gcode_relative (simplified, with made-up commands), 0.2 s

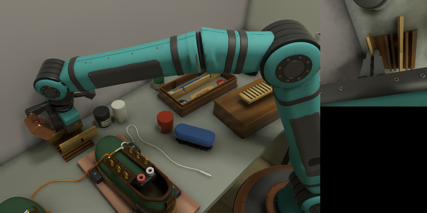R 743 478 39, 23 -2 -97, -96 12 -24, 4. Camera 128 693 629, 51 -54 -67, -75 -66 -4

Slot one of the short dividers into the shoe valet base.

G91 G1 X-2.5 Y0.4 Z10.0 A0.0 B0.0 C0.0 S0.0
